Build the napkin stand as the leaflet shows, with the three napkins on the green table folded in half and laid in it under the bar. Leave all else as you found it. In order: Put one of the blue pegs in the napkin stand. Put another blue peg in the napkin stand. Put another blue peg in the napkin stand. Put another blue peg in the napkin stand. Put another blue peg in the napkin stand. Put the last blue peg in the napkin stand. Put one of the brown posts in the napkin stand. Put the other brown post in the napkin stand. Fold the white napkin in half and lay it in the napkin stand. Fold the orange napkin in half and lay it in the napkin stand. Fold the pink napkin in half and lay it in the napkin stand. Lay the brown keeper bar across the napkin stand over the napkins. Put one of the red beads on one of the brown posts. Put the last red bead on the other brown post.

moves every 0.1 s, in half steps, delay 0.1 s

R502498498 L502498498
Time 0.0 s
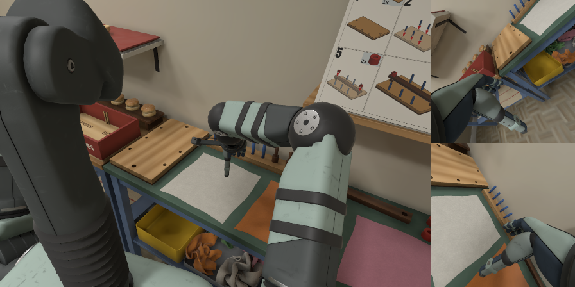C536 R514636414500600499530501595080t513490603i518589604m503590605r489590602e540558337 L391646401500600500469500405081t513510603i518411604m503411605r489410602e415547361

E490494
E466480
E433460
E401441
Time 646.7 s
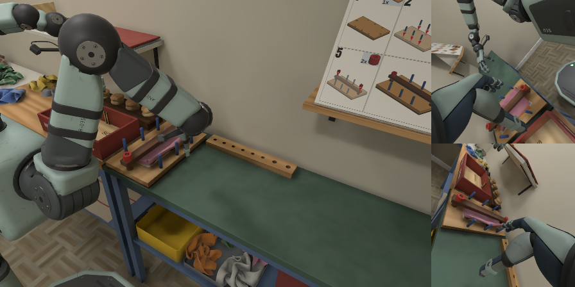C536 R480624423495598517472483594080t513490603i520589604m505590606r492534555e452536364 L401600462500600500417500555081t513510603i517412605m503411606r490410602e312556463

hold
hold
hold
hold
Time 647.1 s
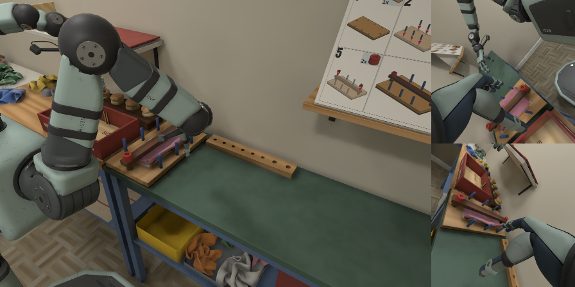C536 R480624423495598517472483594080t513490603i520589604m505590606r492534555e452536364 L401600462500600500417500555081t513510603i517412605m503411606r490410602e312556463

done
